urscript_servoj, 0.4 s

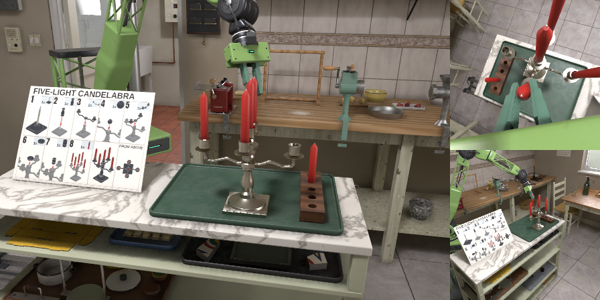R joints -7 21 103 -20 32 -141, 860 55 291, 44 -13 -89, -29 -96 0, 19. Torso joints 572. Base. Camera 1585 -669 511, -71 61 -34, 65 76 1
servoj([-0.1248, 0.3634, 1.7929, -0.3559, 0.5669, -2.4582])
rq_move(209)
set_torso([0.572])
set_base([0.000, 0.000, 0.0000])

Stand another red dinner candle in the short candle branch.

servoj([-0.1253, 0.3658, 1.7975, -0.3618, 0.5604, -2.4514])
rq_move(172)
